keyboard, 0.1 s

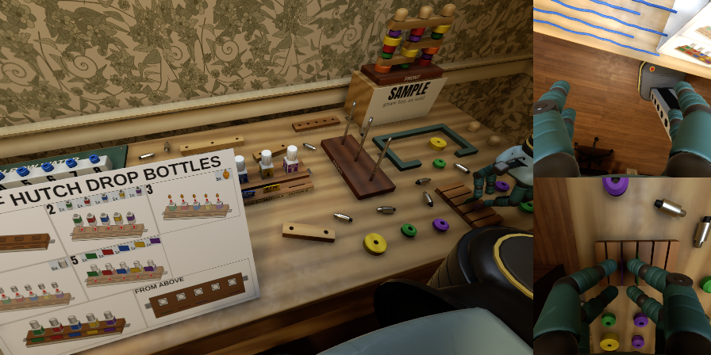R 519 445 348, -2 100 0, -30 0 95, 10, tips 18 -13 130, 19 13 131, -19 13 131, -19 -13 131. L -488 276 -45, 0 100 0, 86 0 51, 112, tips 19 66 131, 19 -66 131, -19 -66 131, -19 66 131. Base. Head -30 48. Camera 518, 0 74 67, 100 0 0

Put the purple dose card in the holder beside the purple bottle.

R> x1
